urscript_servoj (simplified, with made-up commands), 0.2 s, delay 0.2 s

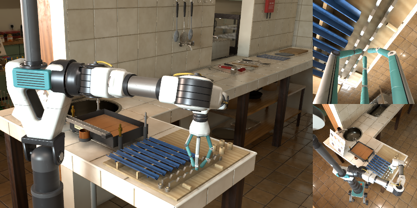R joints 78 116 -97 110 -92 71 -66, 222 -568 48, 0 0 -100, -49 -87 0, 22, tips 0 -17 199, 15 9 199, -15 9 199. Torso joints 465. Base. Camera -1115 -669 743, 93 20 -31, 21 -98 2
servoj([1.3628, 2.0212, -1.7002, 1.9267, -1.6052, 1.2366, -1.1500])
rq_move(224)
set_thumb([0.000, -0.017, 0.199])
set_index([0.015, 0.009, 0.199])
set_middle([-0.015, 0.009, 0.199])
set_torso([0.465])
set_base([0.000, 0.000, 0.0000])

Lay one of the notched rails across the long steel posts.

servoj([1.3858, 1.9924, -1.7942, 1.9032, -1.6385, 1.1679, -1.1385])
rq_move(223)
set_index([0.015, 0.009, 0.200])
set_middle([-0.015, 0.008, 0.200])
set_torso([0.469])
set_base([0.000, 0.000, -0.0001])
